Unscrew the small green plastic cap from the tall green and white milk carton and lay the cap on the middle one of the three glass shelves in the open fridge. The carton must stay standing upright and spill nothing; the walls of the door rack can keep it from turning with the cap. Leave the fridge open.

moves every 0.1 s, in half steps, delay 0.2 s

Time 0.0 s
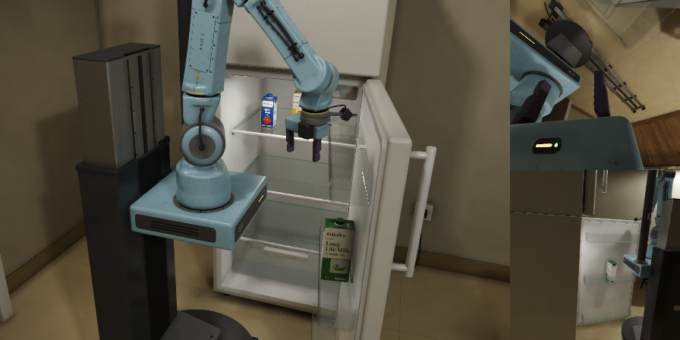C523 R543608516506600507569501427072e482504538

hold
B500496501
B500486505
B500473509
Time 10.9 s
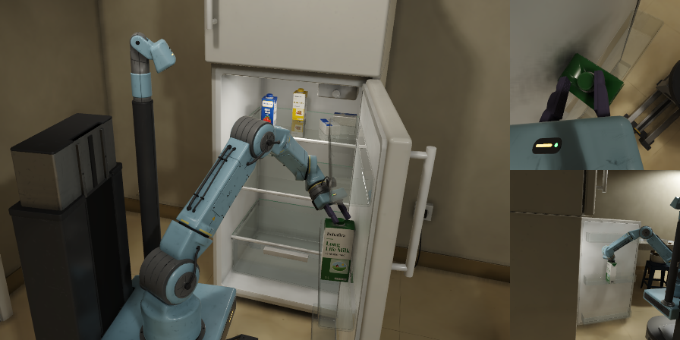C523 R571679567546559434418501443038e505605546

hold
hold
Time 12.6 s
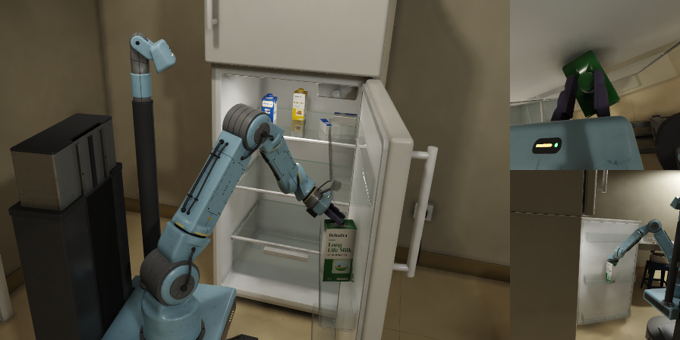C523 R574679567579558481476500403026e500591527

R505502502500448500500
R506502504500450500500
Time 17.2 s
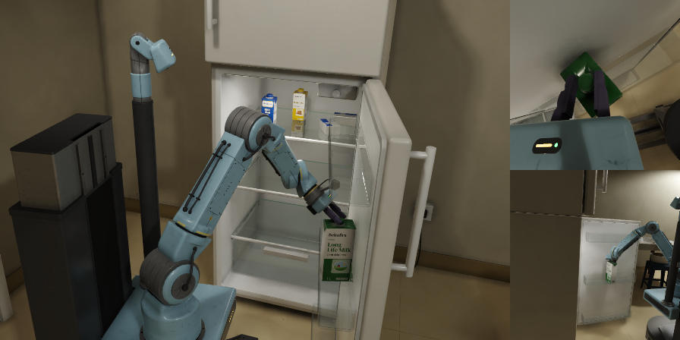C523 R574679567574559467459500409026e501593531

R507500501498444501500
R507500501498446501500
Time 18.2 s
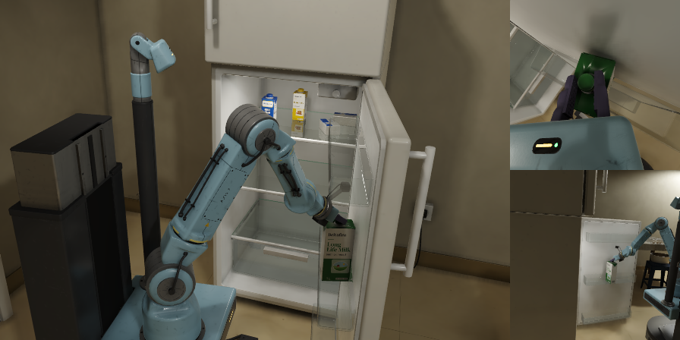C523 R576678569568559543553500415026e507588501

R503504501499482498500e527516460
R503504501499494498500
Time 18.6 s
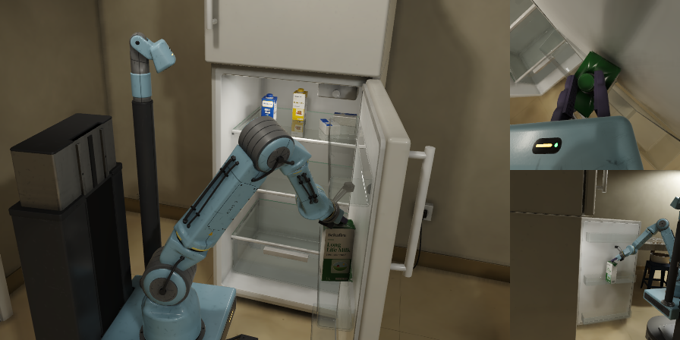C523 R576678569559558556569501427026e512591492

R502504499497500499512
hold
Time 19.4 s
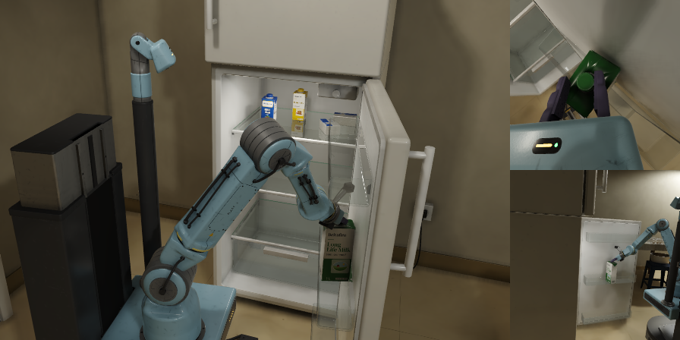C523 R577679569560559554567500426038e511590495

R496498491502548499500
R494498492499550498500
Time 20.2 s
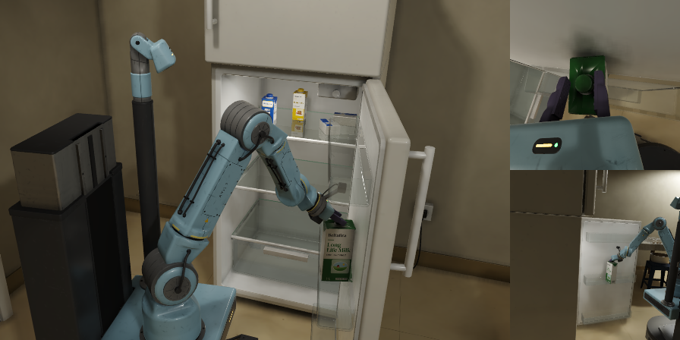C523 R575679566581558504504500400038e500588521

R489500500500556500500
R490500502498558501500
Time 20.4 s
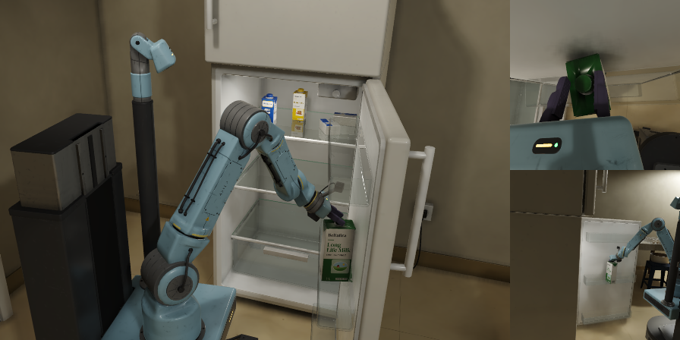C523 R574679566580558487484501401038e500590526

R490500502498558501500
R491500504500558500500
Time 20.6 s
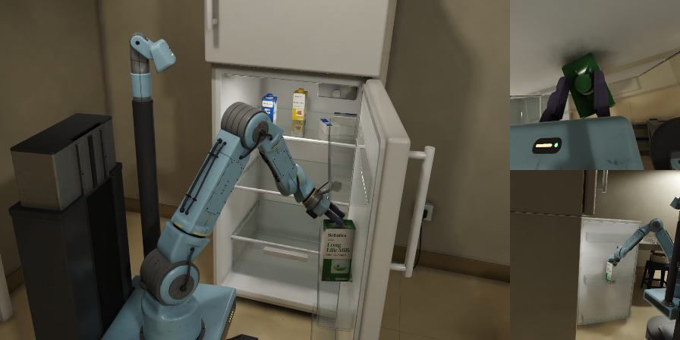C523 R573678566576559471463501407038e500593532

R494500507500556500500
R497500508500550500500
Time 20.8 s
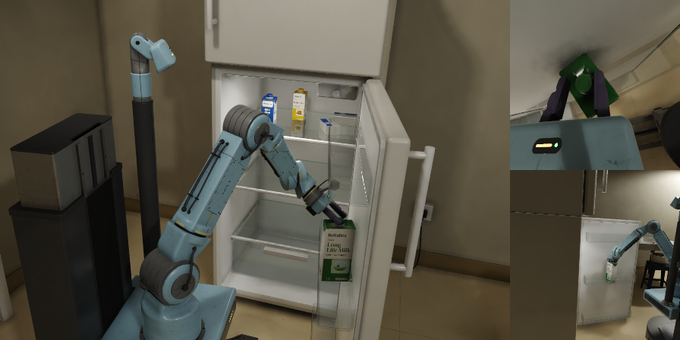C523 R572679566567559455444500417038e501597538

R499500507500540500500
R500500504500528500462
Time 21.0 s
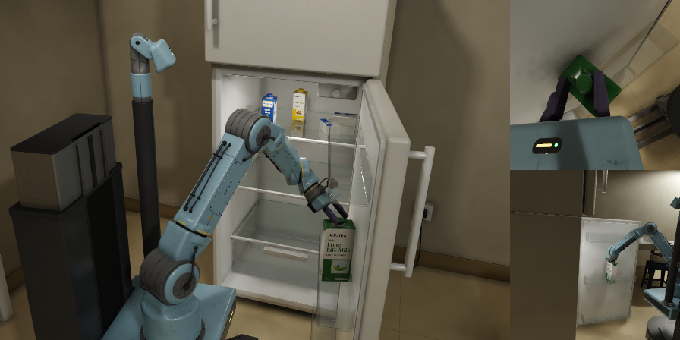C523 R572679566556559442428500431038e503601543

hold
hold
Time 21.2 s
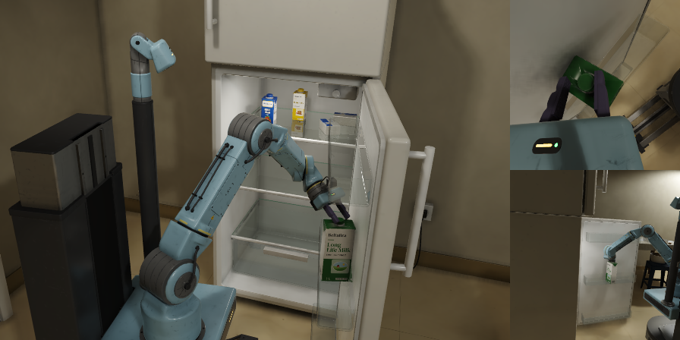C523 R571678567548559435419500441038e504604546

hold
hold
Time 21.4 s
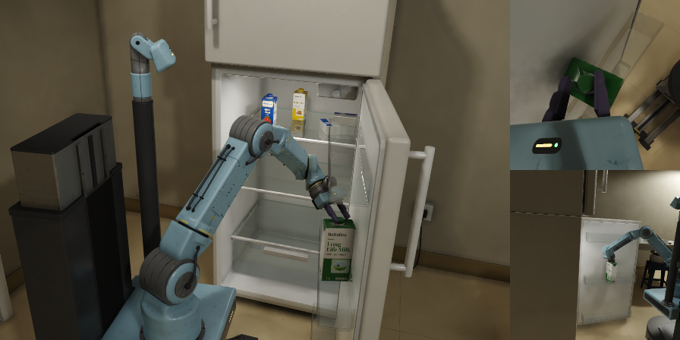C523 R571678567546559433418500443027e504604547

hold
R502500499500492500500
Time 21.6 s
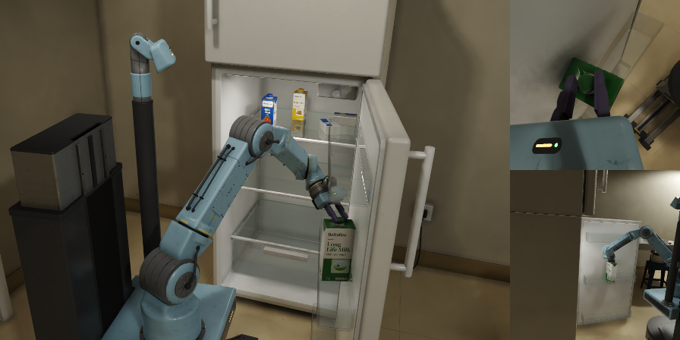C523 R571678567546559434418501443026e504604547

R502500499500480500500e500486480
R506500498500466500500
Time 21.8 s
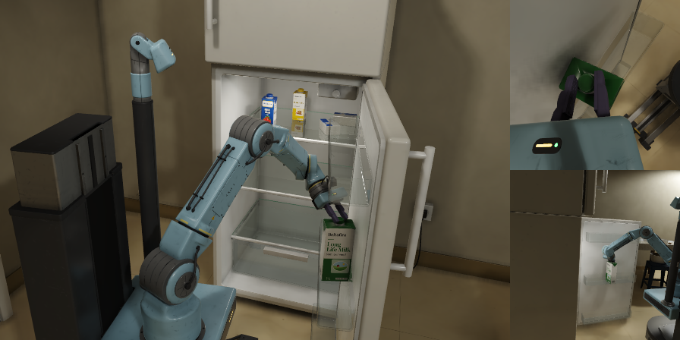C523 R571678567547559434418501443026e504604546

R507500497500454500500
R507500497500446500500
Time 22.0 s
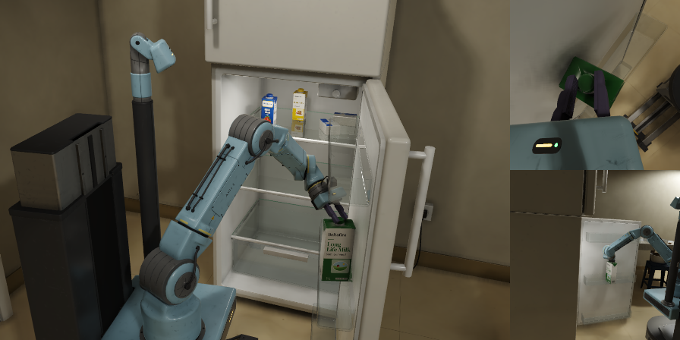C523 R572678567553559439424501435026e503601543

R506500499499444498500
R506500499497444499500
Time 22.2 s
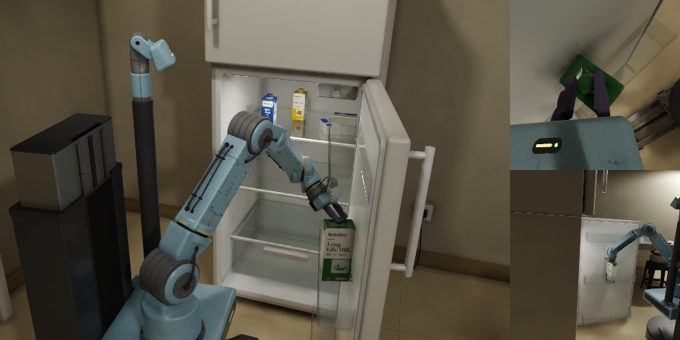C523 R573678567563559450438501422026e502597537

R506502499498444501500
R509502501500444500500
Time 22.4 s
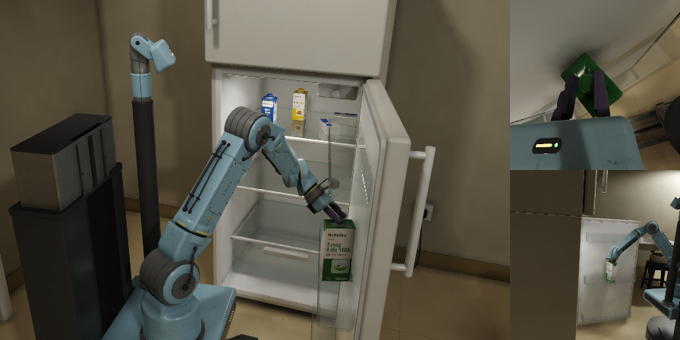C523 R573678567573559464456501410026e500593532

R507502501500446500500e500478448
R507502501498446501500
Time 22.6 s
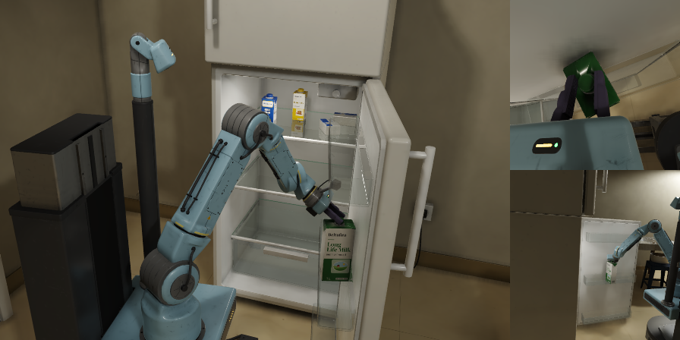C523 R574678567579559481476501403026e499590527

R508502503499446498500
R506502504499450498500
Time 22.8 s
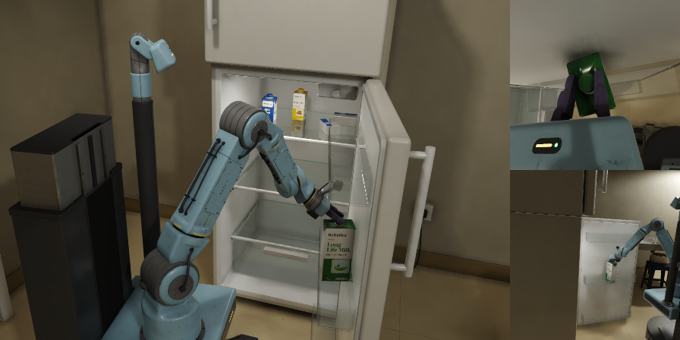C523 R575678567581559497496501400026e499588521

R503502503498452501500
R504502505498452501500
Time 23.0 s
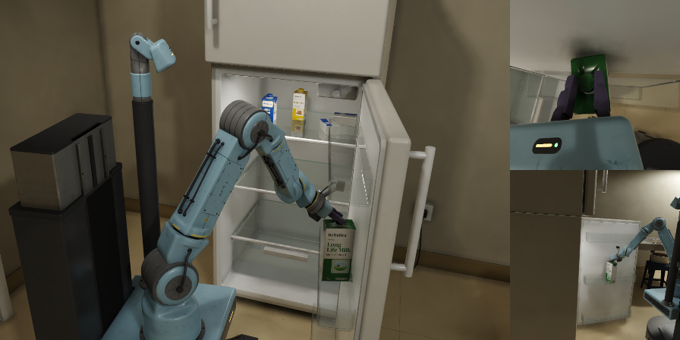C523 R575678568580558513516501401026e500587516

R504504505498452501500
R506504504498452501500
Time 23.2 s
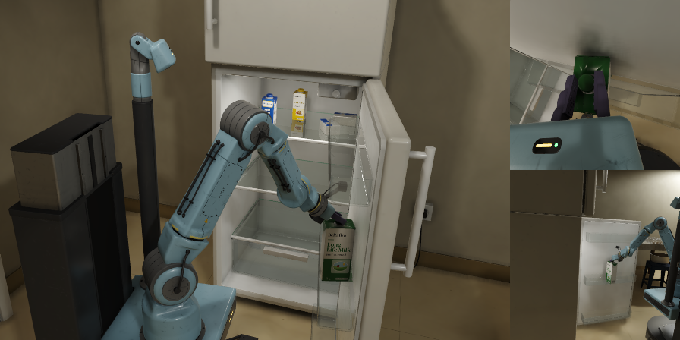C523 R576678568577558527533500406026e501587511

R504506505498456501500e546518424
R504506505500462500500
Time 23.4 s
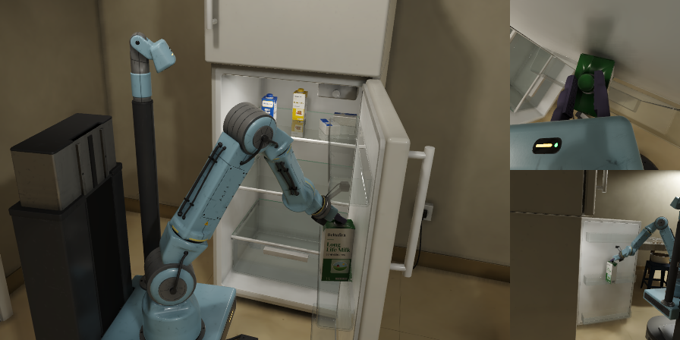C523 R576678569570559540550500413026e505587504

R503502503500474500500
R503494503
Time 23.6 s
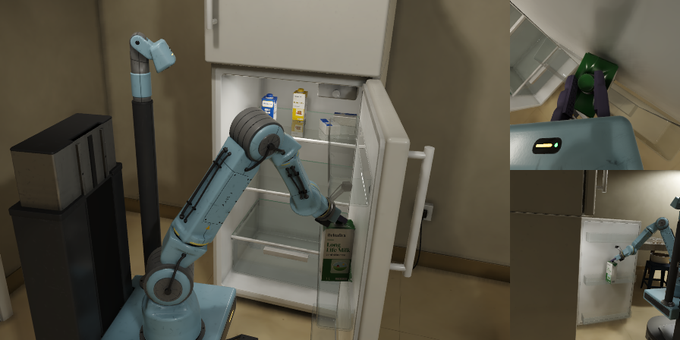C523 R576678569563558551563500422026e510589496

R503488501500498500500
R503482501
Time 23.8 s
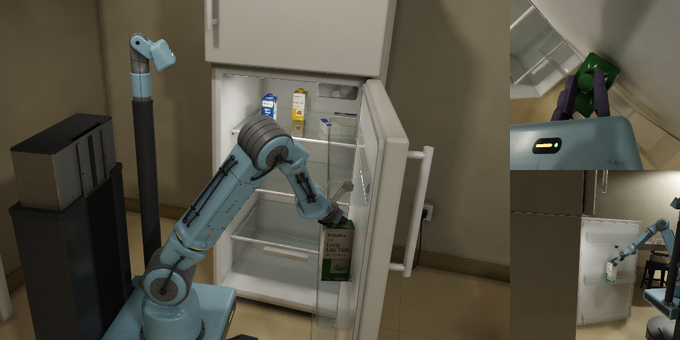C523 R576678569559558556569500427026e511590493

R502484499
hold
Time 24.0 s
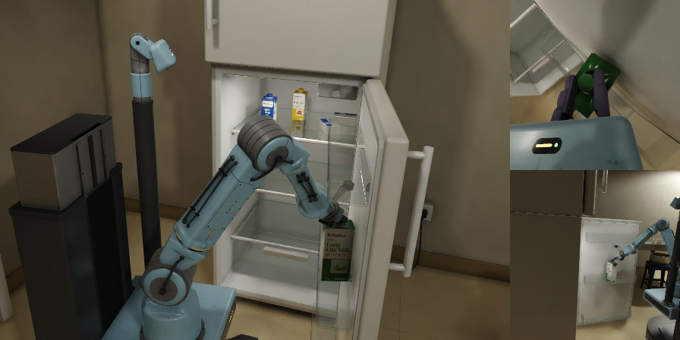C523 R576676569559558556569500428026e510589493

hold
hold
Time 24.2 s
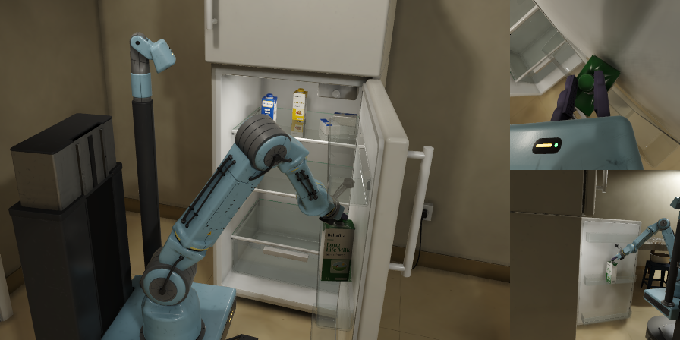C523 R576674569559558556569500428026e509589493

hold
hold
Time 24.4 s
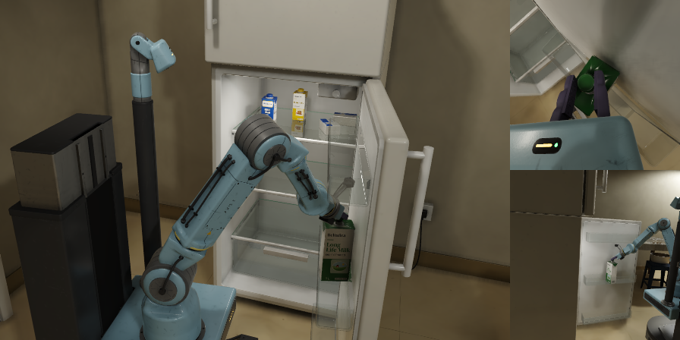C523 R577674569559558556569500427027e509589493

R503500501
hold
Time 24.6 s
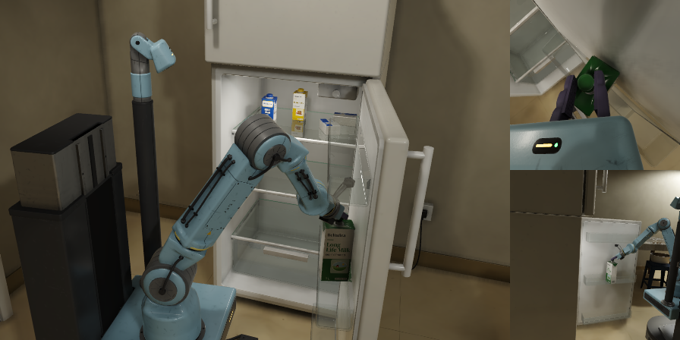C523 R577674569559558556569500427027e509589493

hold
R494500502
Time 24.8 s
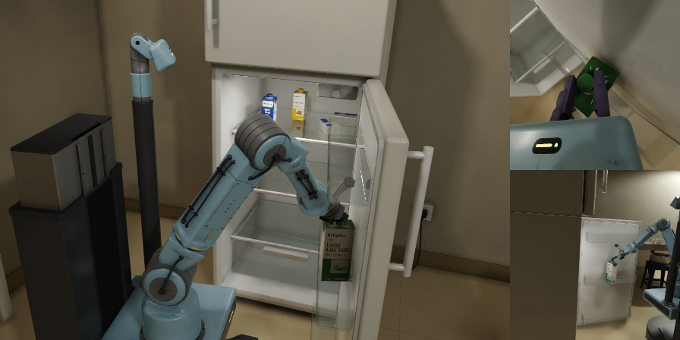C523 R577674569559558556569500427027e509589493

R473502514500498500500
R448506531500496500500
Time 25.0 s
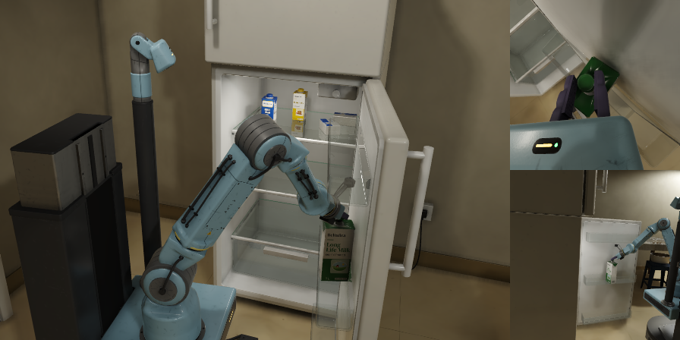C523 R576675570559558556569500427027e509589493

R432516559500492500500
R428528585500488500500
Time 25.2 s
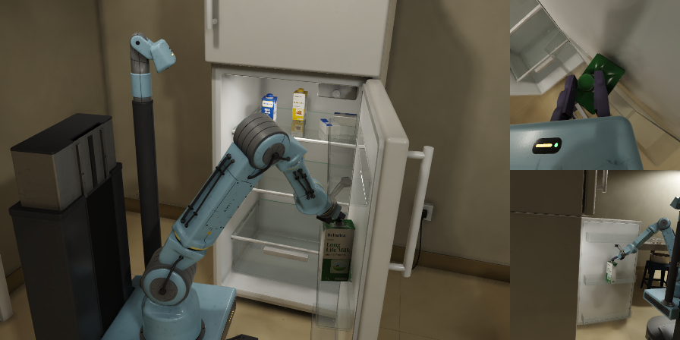C523 R571675573558558557570500428026e507588495

R434540600500484500500
R444544604500484500500
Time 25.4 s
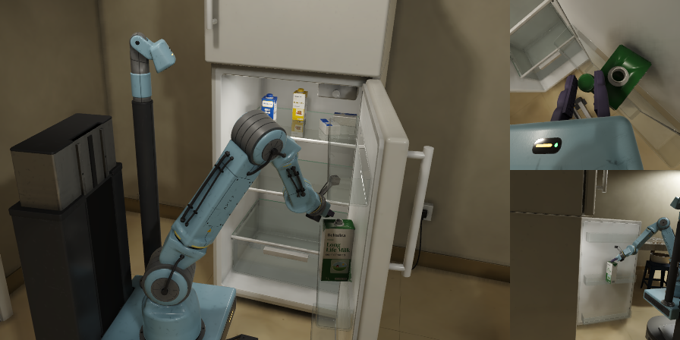C523 R563678582556558559573500432026e508589501

R451546610500482500500
R455546608500482500500
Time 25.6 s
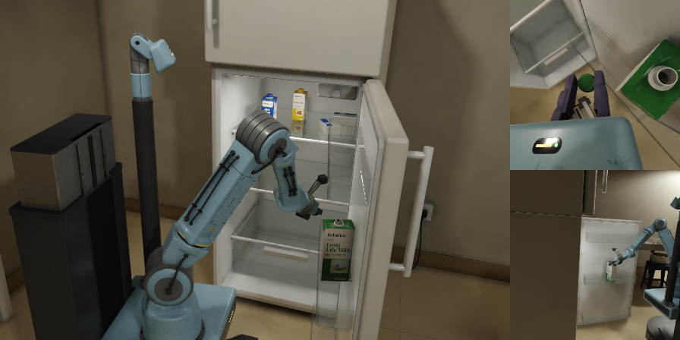C523 R557683593552558563577500436026e512592509

R459548609500482500500
R463548612500482500500
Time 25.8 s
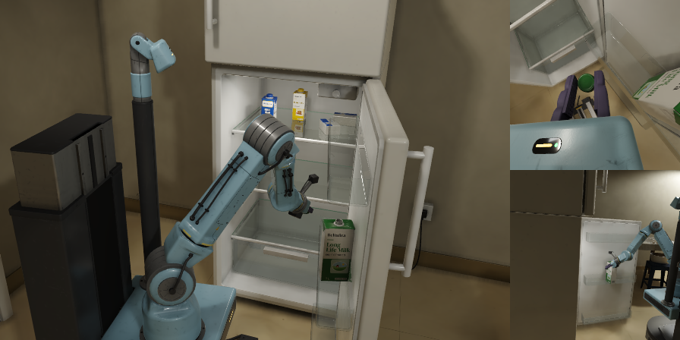C523 R551688605548558566581500442026e515597517

R464550611500482500500
R466550608502482499500
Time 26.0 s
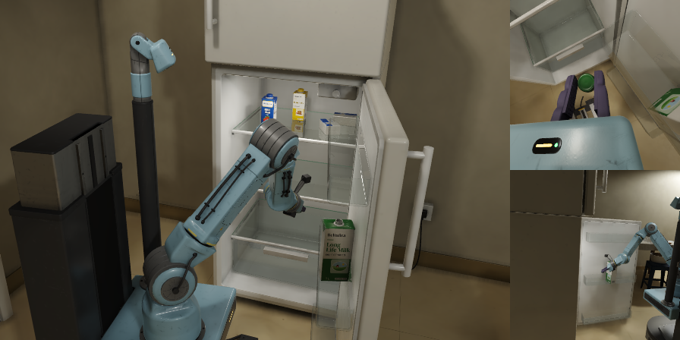C523 R547694617543559569585499447026e518603526

R474542592502486499500e509552568
R481532569500488500500
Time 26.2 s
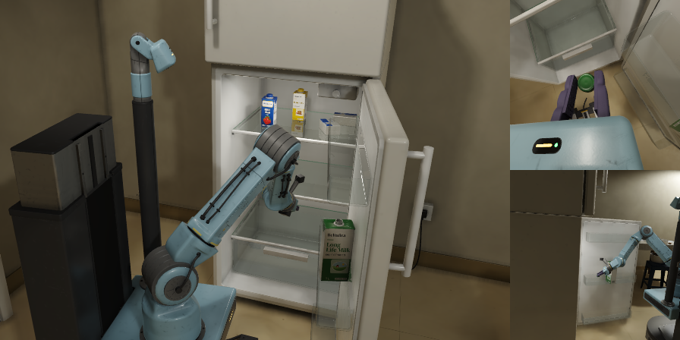C523 R543699629539558572588499453026e521610535

R490516539
hold
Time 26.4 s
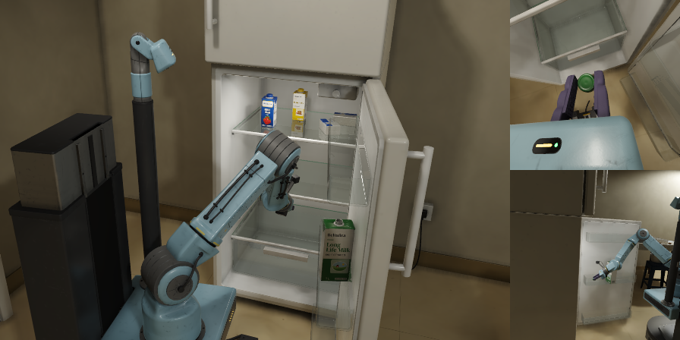C523 R540703637536558573590499457026e521615542

hold
hold
